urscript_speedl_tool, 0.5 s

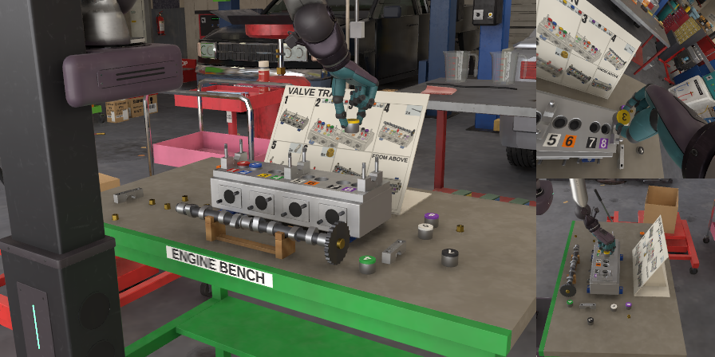R 169 252 1335, 0 100 0, 80 0 60, 15, tips 15 26 124, 15 67 125, 7 45 62, -10 42 56, -22 42 51. Base. Camera 499, -1 27 96, 100 3 0

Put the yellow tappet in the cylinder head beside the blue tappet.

speedl(in_tool([0.251, -0.073, 0.082, -0.01, 0.01, -0.36]), a=5)
rq_move(254)
set_thumb([0.000, 0.000, 0.000])
set_index([0.000, 0.000, 0.000])
set_middle([0.000, 0.000, 0.000])
set_ring([0.000, 0.000, 0.000])
set_little([0.000, 0.000, 0.000])
set_base([0.000, 0.000, 0.000])
